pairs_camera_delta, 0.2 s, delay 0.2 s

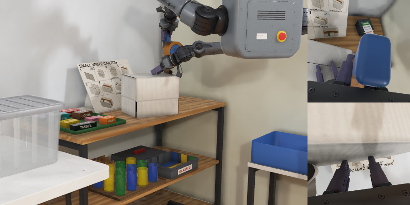R 12 -170 2623, -73 42 54, -53 15 -83, 41. L 67 -364 2629, -14 63 77, 85 -32 42, 26. Base. Camera 551, 1 -98 -19

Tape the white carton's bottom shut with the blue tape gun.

R: position x=+31 y=+2 z=-48 rotation rx=-0.5 ry=-0.9 rz=-0.7 grip=-21 | L: position x=-36 y=+10 z=-19 rotation rx=+3.7 ry=+1.2 rz=-6.2 grip=-26 | base forward=+0 left=+0 turn_left=+0.0
